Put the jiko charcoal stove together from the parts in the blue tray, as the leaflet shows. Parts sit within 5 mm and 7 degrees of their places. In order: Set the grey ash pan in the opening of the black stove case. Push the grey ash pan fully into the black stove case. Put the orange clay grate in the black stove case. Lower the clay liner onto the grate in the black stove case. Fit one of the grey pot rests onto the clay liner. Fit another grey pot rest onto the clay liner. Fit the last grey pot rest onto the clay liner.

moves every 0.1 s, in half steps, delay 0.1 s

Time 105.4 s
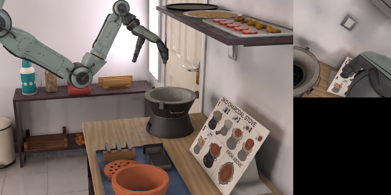C519 R503607697500600500600500495115t519487648i527625649m505626650r484626645e427618671

hold
B502500504
B507500514
B514500527
R504502504 B520501539
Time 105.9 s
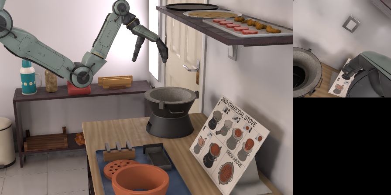C519 R503606701501600500600499498115t519487648i527625649m505626650r484626645e428618672

B524501549
R502502504 B527501554
B529501556
B529502556
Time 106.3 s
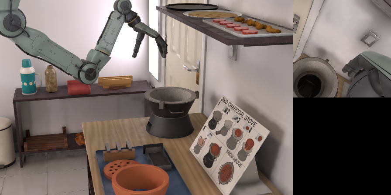C519 R503607727500600500599500513115t519487648i527625649m505626650r484626645e432618685

B526501552
B522501543
B517501532
B510500521
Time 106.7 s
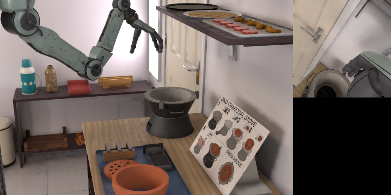C519 R498607752500600500596500528115t519487648i527625649m505626650r484626645e434618700

R498498496
R498498494
hold
hold
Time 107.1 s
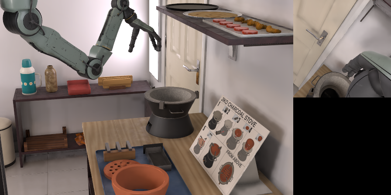C519 R497607754500600500595500530115t519487648i527625649m505626650r484626645e434618703

hold
hold
hold
hold
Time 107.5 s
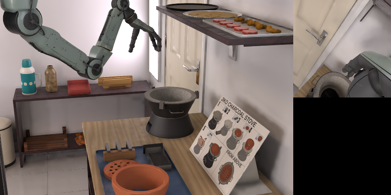C519 R497607755500600500595500530115t519487648i527625649m505626650r484626645e434618703

hold
Ri501500500r500497500
Ri502500500m501500500r500471500
Ri503500500m502500500r501436480
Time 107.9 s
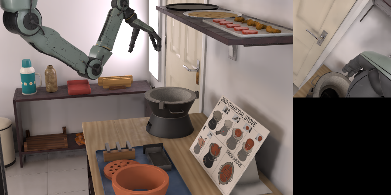C519 R497607754500600500595500530115t519487648i528625649m505626650r484624646e434618703

Rm503500500r502431450
Rr503456442
Rr502485459
hold
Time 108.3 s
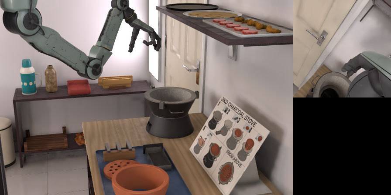C519 R497607754500600500595500530115t519487647i530625649m508626650r486549592e434618703

Rr500499493
R500502496t500501500m500499500r500501495
R501512482r500501497
R505522464t500502501i500498501m500498500
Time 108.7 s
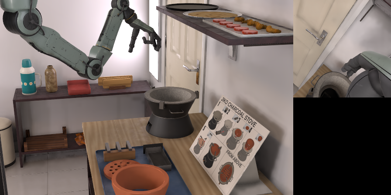C519 R497607754500600500595500530115t520487648i530625649m508626650r487548581e434618703

R509534441m500498500
R510546425500500498500t500503501i500496501
R509554414505500490500t500503501i500499500m500501500
R507554412507502483500t500509503i500498501m500497501r500500498
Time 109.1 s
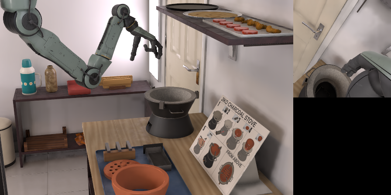C519 R499616740502600501595497530113t520490648i530621650m508623650r487548580e433626694

R505552416510502479500t500501500i500499500m500498500r500500499
R504550420510500477500t500502500i500496500m500496500r500500501
R506552420510500475500t500500499m500496500r500500501
R506552420512500475500t500502500i501500500m500499500
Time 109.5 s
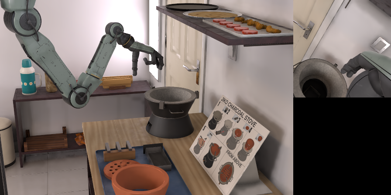C519 R501626724517598508594482529107t520494649i530619650m508621650r487548579e422643675

R507554418510500479500t500513502i500495501m500494500r500500497
R507558414507500483500t500501500i500497500m500498500r500501500
R509560414503500486500t500501499m500496500r500500501
R509560416499502492500i500499499m500497500
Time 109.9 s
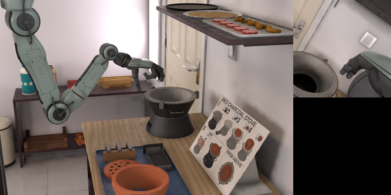C519 R503639704534593516589463527095t520500650i530614651m508616650r487549579e403653656

R511562419492504499500t500501499i500497499m500496499
R512562421488504505500t500501500i500499500m500500499
R512564423483506509500t500512501i500495501m500495500r500500498
R512566425477508510500t500502500i500497500m500498500r500500499
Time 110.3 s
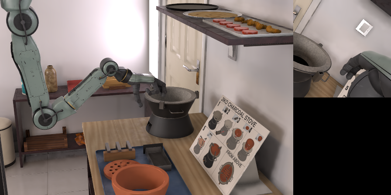C519 R506653686533594509590465528094t520500649i530613650m508613649r487548580e392656648

R514566429473508512500t500504500i500497500m500497500
R513570433473508514500t500513500i500493500m500492500r500500498
R511574437475508512500t500498500i500501500m500500501r500500501
R509580441475508510500m500501500
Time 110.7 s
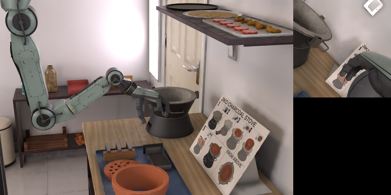C519 R508668669524596489594479528075t520511649i530606650m508606650r487548578e392656647

R508582450479508506500
R505582462488504503500i500501500
R502570478
R501550490
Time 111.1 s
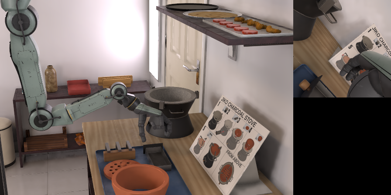C519 R510686658519595477596487526087t520503649i530610650m508609650r487548580e389656646

R500528496
R500510500
hold
hold
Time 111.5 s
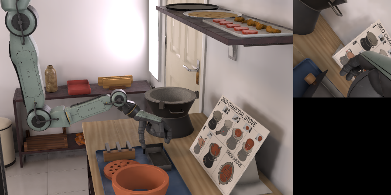C519 R510692658519595477596487526087t520503649i530610650m508609650r487548580e387657645

hold
R500500500
Re498494500
R500502500e498486500
Re496480500
Re496476500
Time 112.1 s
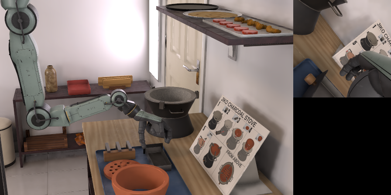C519 R510692658520595477596487526087t520503649i530610650m508609650r487548580e387655645

Re496470500
Re496466500
Re496462500
Re496460500
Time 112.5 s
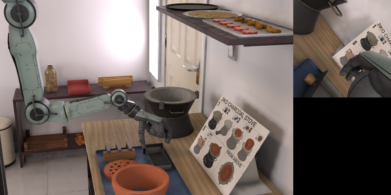C519 R510692658519595477596487526087t520503649i530610650m508609650r487548580e386649645

Re496460500
Re498460500
Re500460500
Re500460500
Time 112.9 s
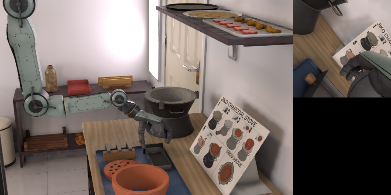C519 R510692658519595477596487526087t520503649i530610650m508609650r487548580e386640645

Re502462500
Re502464500
R500498500e502470500
Re502476500
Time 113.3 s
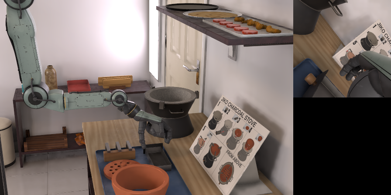C519 R510692658519595477596487526087t520503649i530610650m508609650r487548580e386631645

Re502482500
hold
Re500492500
hold
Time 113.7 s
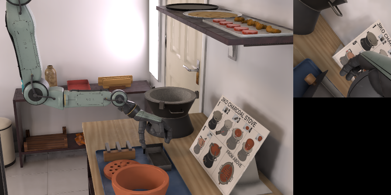C519 R510692658520595477596487526087t520503649i530610650m508609650r487548580e387627645

hold
hold
R500500500500502500500
R500516500
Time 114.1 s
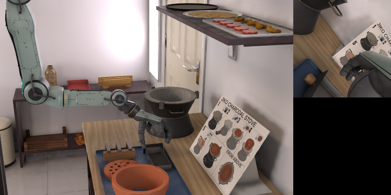C519 R510692658520595477596487526087t520503649i530610650m508609650r487548580e387627645

R500530502
R500538502
R500540500
R500538500
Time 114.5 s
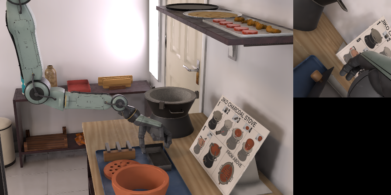C519 R510699658519595476596487525087t520503649i530610650m508609650r487548580e388627645

R498530500
R498516500
hold
hold
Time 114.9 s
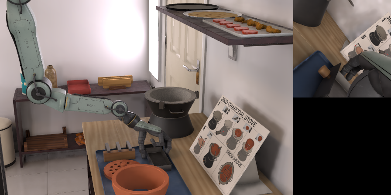C519 R510704658519595477596487525087t520503649i530610650m508609650r487548580e390626646

Rm500498501
Rt500503500i500496500m500495501
Rt500507500i500493500m500491500
Rt500510500i500490500m500490500
Rt500510500i500490500m500489500
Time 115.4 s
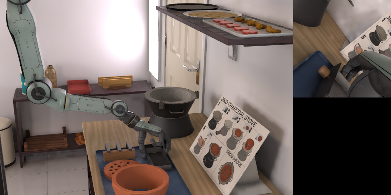C519 R510704658519595477596487525077t520507649i530604650m508603650r487548580e390626646

Rt500498500i500501500m500499500
Rt500512500i500497500m500494499r500500498
Rt501528497i499491499m500488497r500500496
R500498500t502539494i499483498m500483495
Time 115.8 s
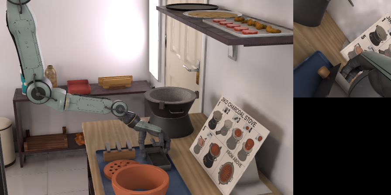C519 R510704658519595477596487525072t520509649i530601650m508600650r487548579e390626646

R500484500t502536494r500500496
R500466500t502538493i499481498m499479495r500500497
R502446500r500500497
R500436500r500501497
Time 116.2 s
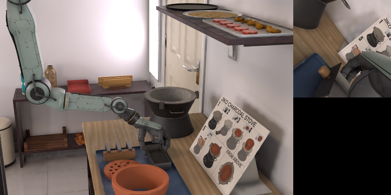C519 R510701658519595477596487525070t520511649i531600650m508600650r487548574e388627646

R500446500
R500464500r500501497
R502482500
Rr500501497
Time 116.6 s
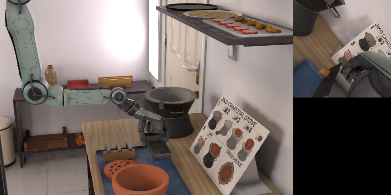C519 R510689658519595477596487525070t520511649i531600650m508600650r487550570e386627645

hold
hold
R498478506498494500500r500501499
R497460518498488500500
R490452543500478500500
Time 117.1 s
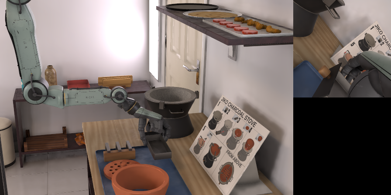C519 R510687658520595477595487527070t520511649i531600650m508600650r487551568e386627645

R482452571500470500500
R473464586500464500500
R467480592500462500500
R463492589500462500500
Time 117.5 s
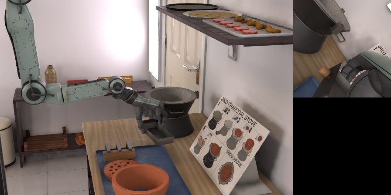C519 R506678672524595481588487546070t520511649i530600650m508600650r487551568e384627645

R459498585500462500500
R456504579500462502500
R452508576500462502500
R450512574502462500500
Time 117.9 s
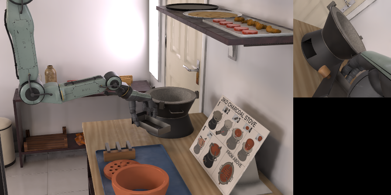C519 R497677691529595487571488569070t520511649i530600650m508600650r487551568e382627645

R448514570502462500500
R444518568500462502500
R443522566500462502500
R439526565502462500500
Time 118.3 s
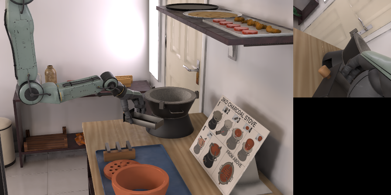C519 R486680707531595496548488587070t520511649i530600650m508600650r487551568e380627644

R437528563502462500500
R433536561500460502500
R435544559500462502500
R445558554500464500500
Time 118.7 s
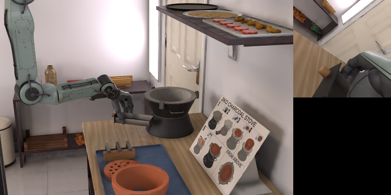C519 R472687721531595505521489597070t520511649i530600650m508600650r487551568e380627644

R462568545502468500500
R486560527502476502500
R503542512500486502500
R508520503500492500500
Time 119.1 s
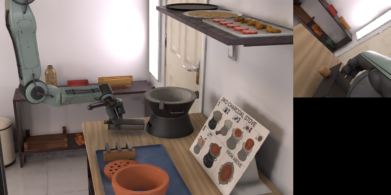C519 R464700731529595511498489599070t520511649i530600650m508600650r487551568e384627647

hold
hold
hold
R507500507502500500500
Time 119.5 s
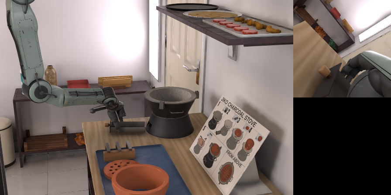C519 R465702732528595513494489599070t520511649i530600650m508600650r487551568e386627648

R517500513
R525500516t500538493
R525500516500500498500
R529498518
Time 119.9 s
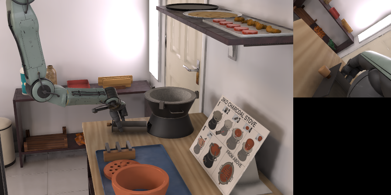C519 R468703734528595513494488599070t520511649i530600650m508600650r487551568e390626651

R527498516
R524498502500494500500
R517498489500488500500
R511496491500490500500
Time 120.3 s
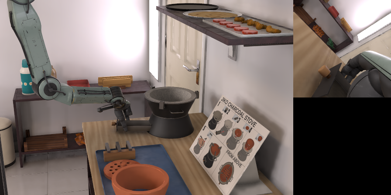C519 R473703737528595513494488599070t521510649i530600650m508599650r487551568e396625654

hold
hold
hold
R508500495500492498500
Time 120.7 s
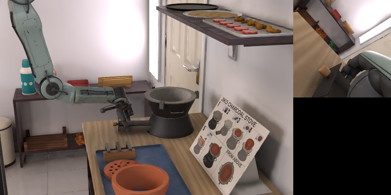C519 R475703735527595515489488599070t521510649i530600650m508599650r487551568e397625655

R519500489500486498500
R535498489500484498500
R549500492500484498500
R560500499502488498500
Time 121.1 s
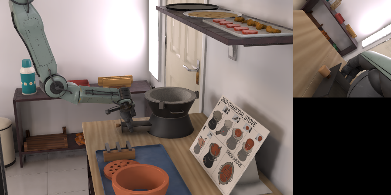C519 R480703733527595517480488597070t521510649i530600650m508599650r487551568e402624656

R562500505
R550502508500498498500
R532506505500500494500t498530496i500486499m500485497
R514504501t499510500i500495500m500495500
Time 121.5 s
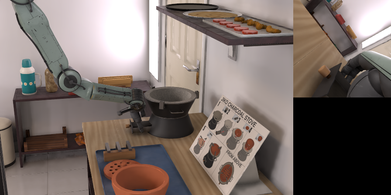C519 R492704734527594519477488596070t521510649i530600650m508599650r487551568e416619661

R502500500t500499500i500501500m500501500
hold
Ri500501500
Rt500501500i500501500m500501500
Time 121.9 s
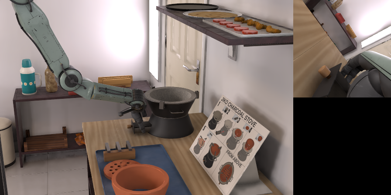C519 R493704735529594519477488596074t521508649i530601650m508601650r487551568e417618662

Rt500498500i500503500m500503500
Rt500494500i500507500m500507500r500499503
Rt499492500i500509500m500508500r500498507
Rt499496500i500505500r500497508
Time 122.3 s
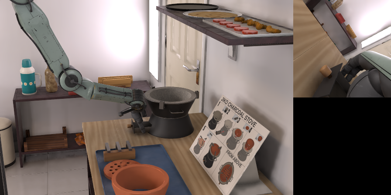C519 R493704734529594519477488596083t521504649i530607650m508606650r487551569e417618662

Rm500502500r500498508
Rt500502500
Rr500500503
hold
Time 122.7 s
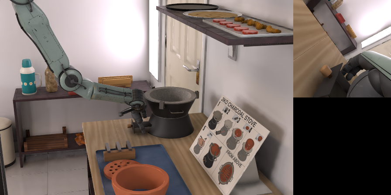C519 R493704734529594519477488596088t520502649i530610650m508610650r487548579e417618662

Rr500500501
R500496500
R500480500
R496464498i500498500m500498500
R485456481498500500500t500502500i500499500m500499500
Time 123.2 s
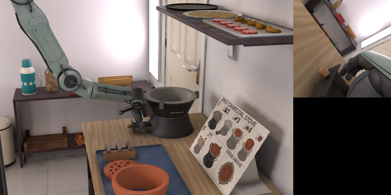C519 R493701734529594519476488596088t520502649i530610650m508610650r487548579e416619661

R471454460t499500500
R452462446496502502500t499503500i500497500m500498500
R434472443492504503500t500505500m500497499
R420482447490506505500t500499500i500499500m500499500
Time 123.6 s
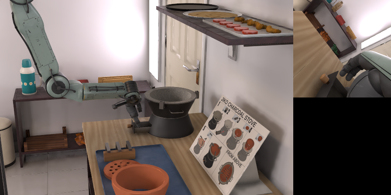C519 R485692725529594516478490597084t519504649i530607650m508608650r487548579e405623655

R413494459488506505500t500501500i500498500m500497500
R424522478488506505500i500499500m500499500
R446552496490504503500t500511500i500495500m500495500r500501499
R488560505494502504500t500501500i500498500m500499500r500500501
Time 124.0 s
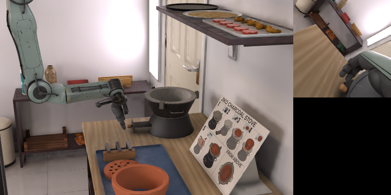C519 R468694717527596507482498598080t519506649i530605650m508605650r487548579e388627648

R529552508t500499500r500500501
R553530510t500498500r500500501
R559510511
R559500511498502500500
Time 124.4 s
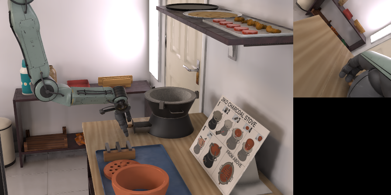C519 R475703719525597505483499598076t519508649i530603650m508604650r487548580e394626651

R555498508
R544498506
R532498505
R522500504
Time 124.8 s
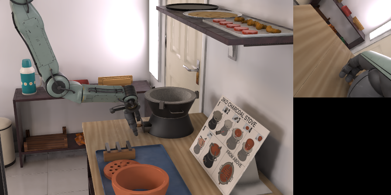C519 R485703721525597504483500599075t519509649i530603650m508604650r487548580e405623655

R518500503
Rm500499500
R504500500
hold
